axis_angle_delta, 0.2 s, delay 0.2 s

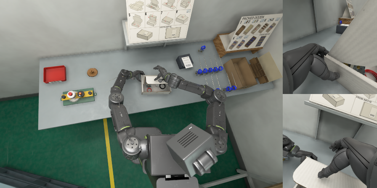R 564 36 251, 12 44 -89, 99 1 14, 74, tips 12 -4 105, 18 83 105, 3 83 105, -11 83 102, -24 83 89. L 616 113 51, -29 -61 -74, -86 50 -7, 51, tips 13 -8 105, 18 -72 105, 3 -71 105, -10 -71 102, -23 -73 92. Base. Camera 139 229 1133, 29 -9 -95, -2 -100 9

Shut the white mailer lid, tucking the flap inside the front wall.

right position: -1.4 0.0 -4.2; rotation: -0.68 -0.69 -0.23 0.1; gripper: 7.4; index: 0.0 0.0 0.0; middle: 0.0 0.0 0.0; ring: 0.0 -0.1 0.0; little: 0.0 0.0 0.0
left position: -0.8 -0.3 -0.3; rotation: 0.93 -0.32 0.18 0.1; gripper: 5.0; thumb: 0.0 0.0 0.0; index: 0.0 0.2 0.0; middle: 0.0 0.0 0.0; ring: 0.0 0.0 0.0; little: 0.0 0.0 0.0
base: 0.0 0.0 0.0
